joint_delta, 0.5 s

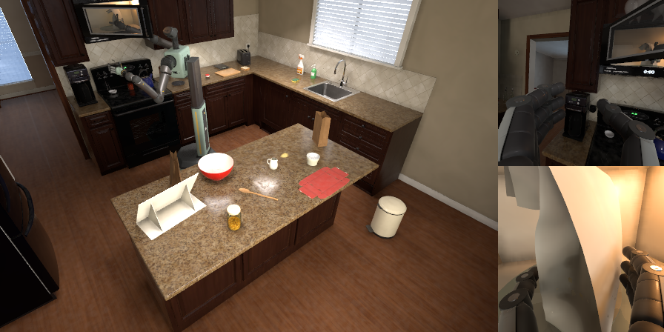R joints 107 11 -71 34 4 -75 148, 865 -346 1705, 65 -76 0, -76 -65 1, 120, tips 0 -70 145, 23 68 147, 0 68 147, -23 67 147. L joints 8 31 54 120 -64 7 152, 533 444 1467, 88 -40 27, -42 -91 1, 47, tips 0 33 145, 23 -32 147, 0 -32 147, -23 -31 146. Torso joints 927. Base. Camera -1175 2983 2303, 13 -80 -59, -99 -15 0

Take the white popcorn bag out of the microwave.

R508473483457507491503487t500505500i500492500m500492500r500492500 L500500500501500499501501t500500499i500500500m500500500r500500500 B500500500
